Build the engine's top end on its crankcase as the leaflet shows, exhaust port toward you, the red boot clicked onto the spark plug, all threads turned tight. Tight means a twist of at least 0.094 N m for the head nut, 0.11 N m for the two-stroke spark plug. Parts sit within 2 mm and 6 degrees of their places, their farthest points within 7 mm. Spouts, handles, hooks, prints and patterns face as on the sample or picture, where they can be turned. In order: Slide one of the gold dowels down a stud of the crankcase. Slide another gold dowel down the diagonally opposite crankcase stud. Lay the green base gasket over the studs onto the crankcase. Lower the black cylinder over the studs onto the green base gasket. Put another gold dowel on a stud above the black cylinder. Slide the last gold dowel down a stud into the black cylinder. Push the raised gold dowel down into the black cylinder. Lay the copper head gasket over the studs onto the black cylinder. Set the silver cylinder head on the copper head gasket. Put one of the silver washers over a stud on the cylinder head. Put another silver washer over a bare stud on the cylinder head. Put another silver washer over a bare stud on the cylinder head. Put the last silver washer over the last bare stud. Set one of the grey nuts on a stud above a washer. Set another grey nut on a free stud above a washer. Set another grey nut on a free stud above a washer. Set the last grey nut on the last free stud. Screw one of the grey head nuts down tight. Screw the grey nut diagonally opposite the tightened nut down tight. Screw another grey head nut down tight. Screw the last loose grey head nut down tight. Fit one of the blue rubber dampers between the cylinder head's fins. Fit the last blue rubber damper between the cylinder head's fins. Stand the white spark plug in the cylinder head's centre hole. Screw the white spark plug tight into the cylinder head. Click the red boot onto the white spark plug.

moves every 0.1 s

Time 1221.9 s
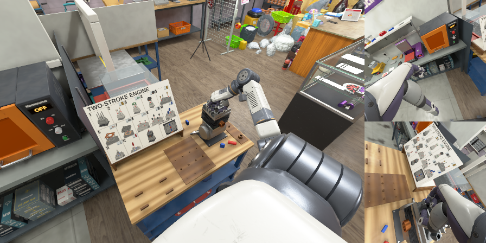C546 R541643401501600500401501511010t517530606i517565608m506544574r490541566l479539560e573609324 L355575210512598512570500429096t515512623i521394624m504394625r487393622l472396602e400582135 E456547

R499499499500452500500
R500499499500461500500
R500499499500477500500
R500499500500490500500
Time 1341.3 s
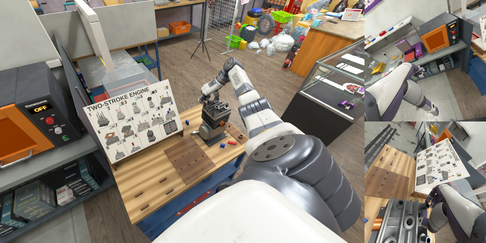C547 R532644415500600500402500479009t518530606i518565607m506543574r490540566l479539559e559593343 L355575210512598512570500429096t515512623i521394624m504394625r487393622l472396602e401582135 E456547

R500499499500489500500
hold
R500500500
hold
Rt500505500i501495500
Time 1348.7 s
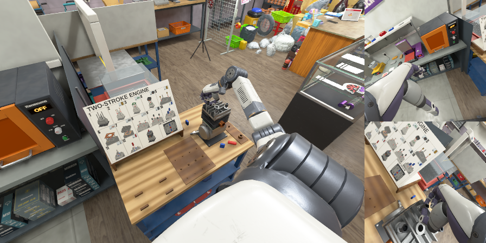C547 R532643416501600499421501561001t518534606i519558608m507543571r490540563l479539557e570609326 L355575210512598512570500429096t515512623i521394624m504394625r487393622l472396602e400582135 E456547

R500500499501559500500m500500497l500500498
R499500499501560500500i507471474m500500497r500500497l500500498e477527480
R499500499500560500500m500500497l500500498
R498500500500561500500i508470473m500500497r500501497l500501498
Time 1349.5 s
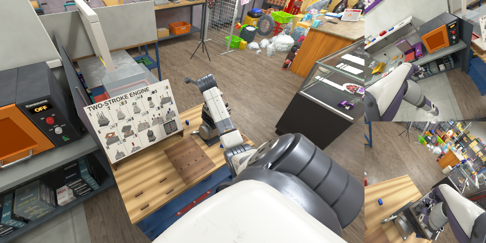C546 R533643415500600500552500585001t518536607i518558608m507544564r490541557l479541552e545622321 L355575210512598512570500429096t515512623i521394624m504394625r487393622l472396602e401582136 E456547

R498500501499561500500t504529476m500501499r500501499l500501499
R498500502499560500500
R498500502499559500500
R499500502499551499500
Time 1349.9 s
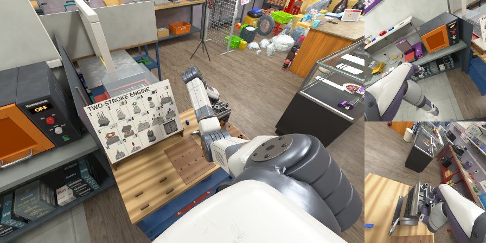C546 R533643414499600501599501514001t518536607i518559608m507545563r490542556l478542551e526614331 L355575210512598512570500429096t515512623i521394624m504394625r487393622l472396602e401582136 E456547

R499500502499541499500
R500500502499524499500
R500500502499511500500
hold
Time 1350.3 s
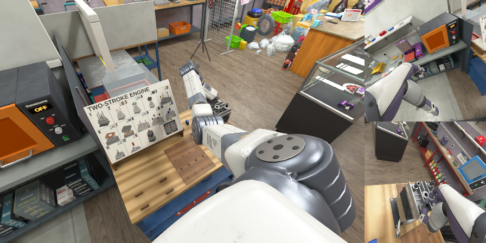C546 R532643414501600501597499475001t518536606i518559608m507545563r490542556l478542551e520604339 L355575210512598512570500429096t515512623i521394624m504394625r487393622l472396602e401582135 E456547

hold
hold
R501501501500500500500
hold
hold
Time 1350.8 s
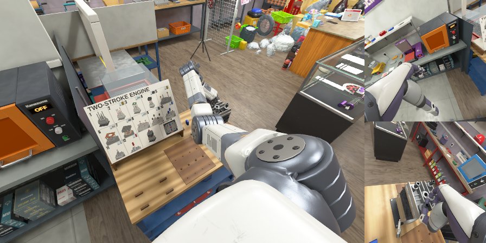C546 R532643414501600501597500475001t518536606i518559608m507545563r490542556l478542551e520604338 L355575210512598512570500429096t515512623i521394624m504394625r487393622l472396602e401582136 E456547

hold
R501500501499499500500t502519487i505479486r500501500
R501500502498496501500t500504498i501496498r500501500
R501500502498485501500t500498500i500502500r500499500
R501500502499472500500t500496500i499504500r500499500
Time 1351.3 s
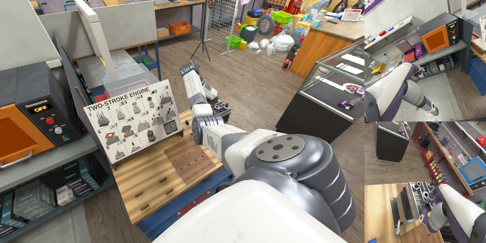C546 R532643414500600500597500477002t518535607i518558608m507545563r490543556l478542551e520605338 L355575210512598512570500429096t515512623i521394624m504394625r487393622l472396602e401582135 E456547

R501500501500456500500t501494501i499507500m500499502r500499501l500499501
R501500501499446500500t500494501m500499505r500498503
R501499500499441500500t500497500i500503500m500498507r500499506l500499504
R501499501500440500500t500500499m500499507e548525471
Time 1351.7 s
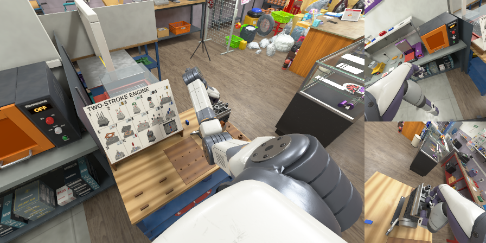C546 R533643415500600499590500544012t518528607i517565608m507544568r490540559l478541552e531618326 L355575210512598512570500429096t515512623i521394624m504394625r487393622l472396602e400582135 E456547

R500499501500440501500i500499500m500500506r500500503l501499506
R500500501500440501500r500500502
R500500502500441501500r500500502l501499504
R500500502501440501500r500500502
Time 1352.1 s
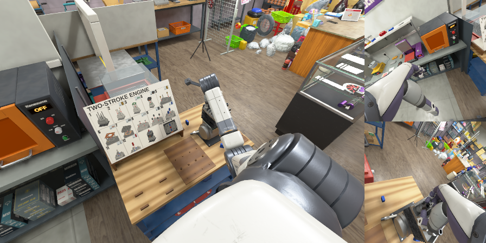C546 R533644415501600499532501595011t518529606i517565608m507544574r490540563l479539558e550623318 L355575210512598512570500429096t515512623i521394624m504394625r487393622l472396602e400582135 E456547

R500499502500440501500t499501500r500500502
R500499502500440501500r500500502
R500499502500440501500
R499500502500441502500
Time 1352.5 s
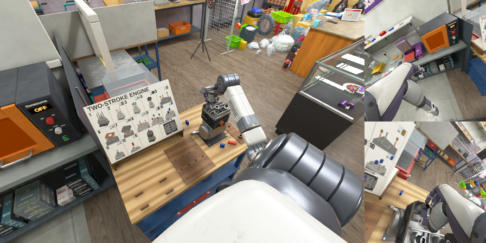C546 R532643415502600500455501589010t517529606i517564608m507544574r490540566l479539560e567616320 L355575210512598512570500429096t515512623i521394624m504394625r487393622l472396602e400582135 E456547

R499500502499440502500
R498500502499441502500
R499499501499440501500
R499499501500441501500
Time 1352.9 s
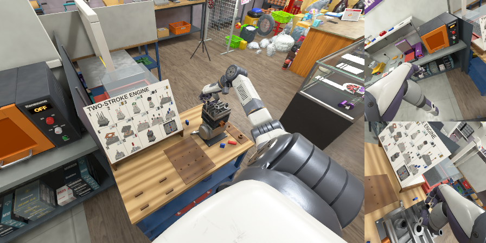C546 R532644416501600499405501531010t517529606i517564608m507544574r490540566l479539560e568603332 L355575210512598512570500429096t515512623i521394624m504394625r487393622l472396602e400582135 E456547

R499498500500449501500
R499499500500459501500
R500499499500475500500
hold
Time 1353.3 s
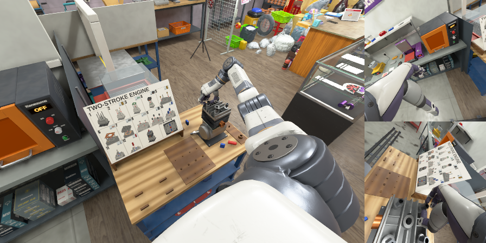C547 R532643416500600500403500476010t517529606i517564608m507544574r490540566l479539560e557590345 L355575210512598512570500429096t515512623i521394624m504394625r487393622l472396602e401582135 E456547

R501500499
hold
hold
Rt501505500i501494500
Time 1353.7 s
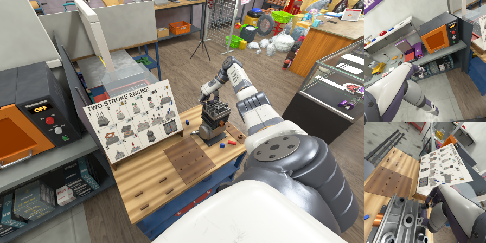C546 R532643416500600500403500474010t517529606i517564608m507544574r490540566l479539560e557589346 L355575210512598512570500429096t515512623i521394624m504394625r487393622l472396602e400582135 E456547

R499500501500501500500
R500500500500502500500t500504500i501494500
R500500500500504500500t500498500i501494500
R500500500500515500500t501510494i502489493m500500499r500500499l500500499
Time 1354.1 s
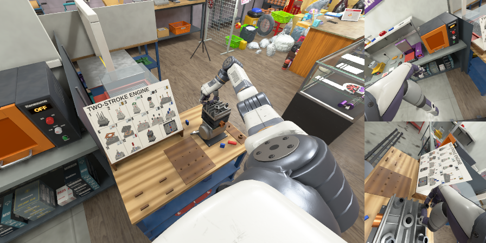C547 R532643416500600500403500477004t517532607i519559609m507544574r490540566l479539560e557590345 L355575210512598512570500429096t515512623i521394624m504394625r487393622l472396602e400582135 E456547

R501501500500528500500t503523485i505479483m500500497r500500497l500500497
R502501500500542500500t505532477i507474475e530536464
R502500500500552500500t505531478m500500497r500500497l501500497
R502500499500559500500t506532476i508472475m500500497r500500497l501501498
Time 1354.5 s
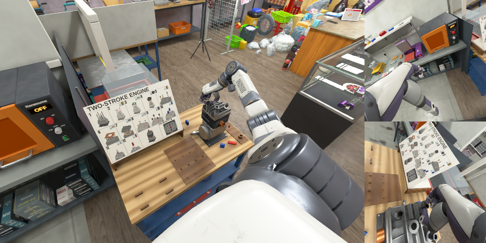C547 R532643416501600499403501525002t517534606i518558608m507544571r490540563l479539556e567602334 L355575210512598512570500429096t515512623i521394624m504394625r487393622l472396602e400582135 E456547

R501500499501560500500m500500497l501501498e516534459
R500500499501560500500t506530476i508470474m500500497r500500497l500500498
R500500499501560500500e490530472
R499500499500561500500m500500497r500501497l500500498
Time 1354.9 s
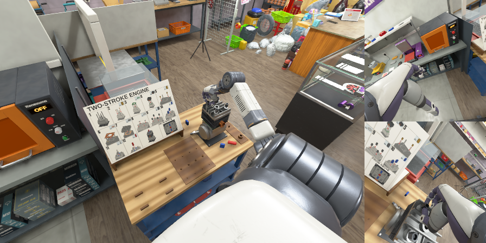C546 R533643415500600499449501586001t517535606i518559608m507544567r491540559l479539554e570613320 L355575210512598512570500429096t515512623i521394624m504394625r487393622l472396602e400582135 E456547

R499500500500561500500
R499500500500561499500m500500497l500501498
R499500500500560499500m500501498r499501498
R499500500500561499500
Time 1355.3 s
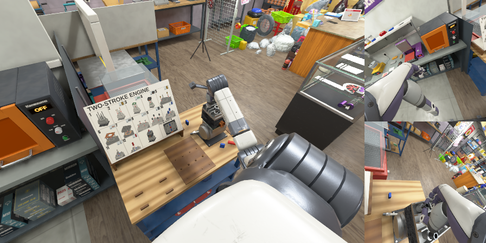C546 R533643415499600500525500597002t517535606i518559608m507544563r490541557l479540552e556621318 L355575210512598512570500429096t515512623i521394624m504394625r487393622l472396602e400582136 E456547

R498500501499560499500
R498500501499560499500r500502499l500501499
R498500501499560499500
R498500501499560499500
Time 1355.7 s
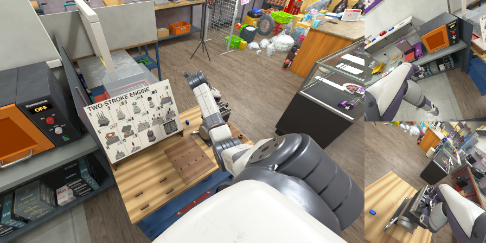C546 R533643414500600500587500550002t517535606i518559608m507545563r490543556l478541551e536619326 L355575210512598512570500429096t515512623i521394624m504394625r487393622l472396602e401582136 E456547

R498500502499559500500
R499500502499551500500
R499499501499541500500
R500499501499524500500
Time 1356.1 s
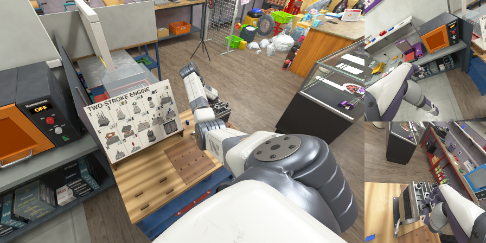C546 R532643414500600500599500484001t514536606i518559608m507545563r490543555l478542551e522606337 L355575210512598512570500429096t515512623i521394624m504394625r487393622l472396602e401582135 E456547

R500499501
hold
hold
hold
Rt505516490i504482489
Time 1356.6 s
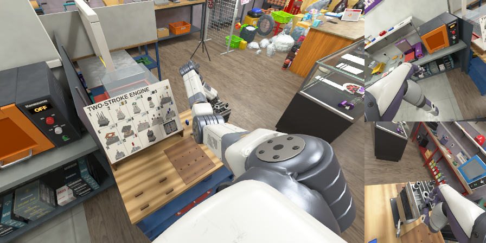C546 R532643414500600500597500475001t514536606i518559608m507545563r490543555l478542551e520604339 L355575210512598512570500429096t515512623i521394624m504394625r487393622l472396602e401582135 E456547

R501499501499497500500t500499500i500499500
R501499501499486500500t500498500i500502500
R501499501500472500500t500496500i499505500
R501500501500457501500t501494500i499506499m500499503r500499502l500499501e529535473
